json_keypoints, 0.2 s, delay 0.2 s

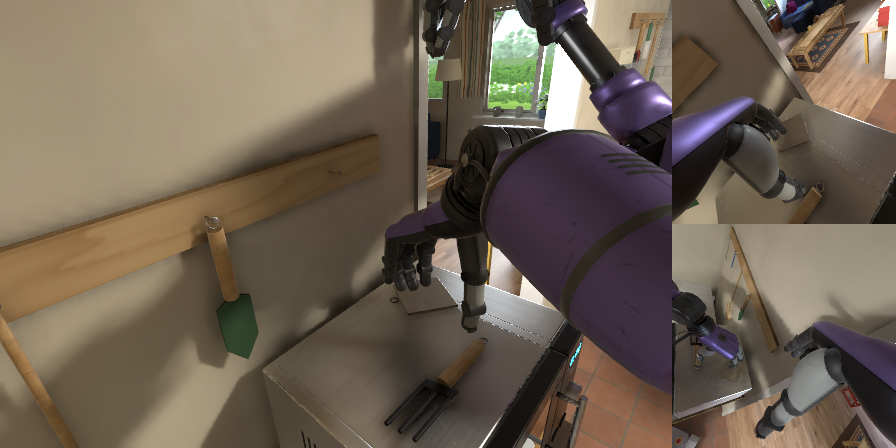R 509 -241 504, 0 0 -100, 100 0 0, 168, tips 26 -19 216, 37 182 218, 7 183 219, -22 184 213, -49 181 180. L 636 -40 68, -1 2 -100, -38 93 2, 124, tips 26 -7 217, 37 -157 220, 7 -157 219, -22 -158 213, -48 -160 190. Camera 792 539 501, 5 -91 -42, -100 -2 -9
{"right": {"points": [508.9, -240.9, 623.9, 414.9, -241.0, 503.9, 602.9, -241.6, 503.9], "thumb": [26.1, -18.5, 216.2], "index": [36.9, 182.3, 218.3], "middle": [6.9, 183.1, 219.3], "ring": [-21.9, 183.8, 212.8], "little": [-49.1, 180.7, 180.0]}, "left": {"points": [637.4, -42.4, 187.5, 609.1, 26.3, 68.9, 663.1, -107.1, 66.1], "thumb": [26.0, -6.9, 217.4], "index": [36.7, -156.9, 219.5], "middle": [6.7, -157.2, 219.1], "ring": [-21.7, -157.8, 212.7], "little": [-47.7, -160.1, 189.7]}}

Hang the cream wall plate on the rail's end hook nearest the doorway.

{"right": {"points": [509.0, -240.8, 623.8, 415.0, -240.8, 503.8, 603.0, -241.3, 503.8]}, "left": {"points": [638.6, -86.0, 187.2, 618.3, -16.4, 67.5, 658.3, -155.0, 67.0], "thumb": [26.1, -6.0, 218.0], "index": [36.7, -157.5, 219.7], "middle": [6.7, -157.0, 219.1], "ring": [-21.7, -158.0, 212.7], "little": [-48.0, -161.6, 189.4]}}
